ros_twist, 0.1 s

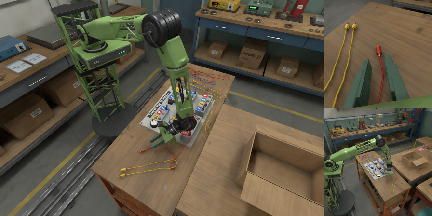R 823 -121 45, -31 -78 -54, -93 37 0, 26. Base. Camera 1244 -409 883, -51 45 -73, 66 75 0

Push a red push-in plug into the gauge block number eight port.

twist: {linear: {x: -0.018, y: -0.044, z: -0.005}, angular: {x: 0.00, y: 0.00, z: 0.00}}
gripper: {position: 0.026}
cmd_vel: {linear: {x: 0.000, y: 0.000}, angular: {z: 0.00}}
